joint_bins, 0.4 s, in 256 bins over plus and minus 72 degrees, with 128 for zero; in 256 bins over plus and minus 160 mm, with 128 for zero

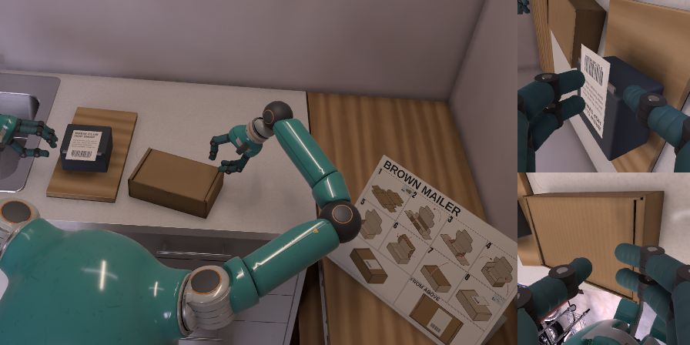R joints 118 70 -65 95 126 -76 142, 514 -81 1046, -3 58 -82, 4 -82 -58, 18, tips 0 -18 145, 12 17 146, -12 17 147. L joints 108 136 -87 119 -15 59 99, 383 341 1035, 36 -78 -50, -19 47 -86, 30, tips 0 25 145, 12 -23 147, -12 -23 147. Torso joints 382. Base. Camera -697 -504 2246, 70 18 -69, 34 -94 9

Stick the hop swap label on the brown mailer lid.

128 128 128 128 128 128 128 36 128 128 128 128 128 128 128 128 128 126 127 124 130 129 125 123 62 128 128 128 128 128 128 128 128 128 128 128 128 128
